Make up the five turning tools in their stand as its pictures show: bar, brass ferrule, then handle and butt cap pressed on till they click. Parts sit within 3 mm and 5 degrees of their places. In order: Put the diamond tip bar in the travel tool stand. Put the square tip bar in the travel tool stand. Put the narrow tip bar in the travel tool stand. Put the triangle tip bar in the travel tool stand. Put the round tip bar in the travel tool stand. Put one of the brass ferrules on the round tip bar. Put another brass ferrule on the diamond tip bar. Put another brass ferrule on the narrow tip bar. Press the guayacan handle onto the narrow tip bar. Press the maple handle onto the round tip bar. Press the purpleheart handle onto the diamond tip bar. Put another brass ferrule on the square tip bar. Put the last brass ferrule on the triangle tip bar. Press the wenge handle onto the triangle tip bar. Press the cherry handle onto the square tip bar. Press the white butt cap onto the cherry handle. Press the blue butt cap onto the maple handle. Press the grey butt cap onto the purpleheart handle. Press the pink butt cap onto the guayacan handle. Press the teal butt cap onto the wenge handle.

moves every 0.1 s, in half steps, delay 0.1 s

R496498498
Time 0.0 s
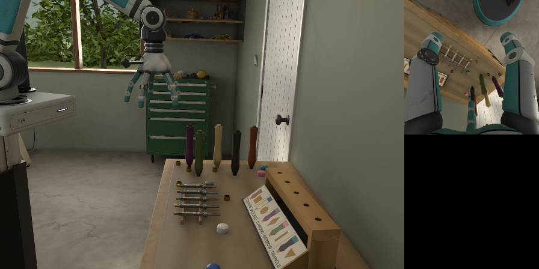C516 R463557536500600500532500595158t500410647i585472647m553573647r447573647l415472647e370452534

R497494500
R497482500e500484500
R497468497e503468500
R497454497e500458500
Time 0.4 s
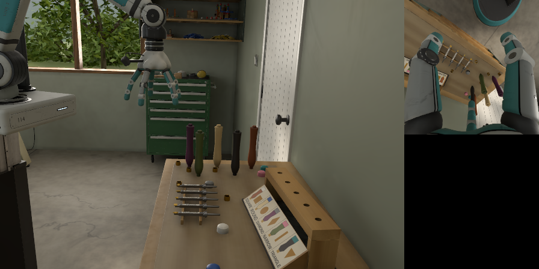C516 R463553536500600500532500595158t500410647i585472647m553573647r447573647l415472647e370449534

R496446498e497458500
R497450500e497458500
R497454500e500458500
R497458497e500458500
